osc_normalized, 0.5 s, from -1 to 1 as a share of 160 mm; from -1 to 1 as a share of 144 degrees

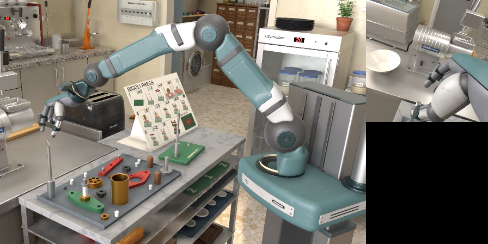R 616 -430 240, 39 15 -91, 35 -94 0, 26, tips 15 18 125, 15 75 126, 6 43 74. Base. Camera 809 715 670, -48 -82 -33, -87 49 6

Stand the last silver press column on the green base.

[-0.001, 0.000, -0.397, 0.000, 0.000, 0.000, 0.46, 0.000, 0.000, 0.000, 0.000, 0.000, 0.000, 0.000, 0.000, 0.000, 0.000, 0.000, 0.000]
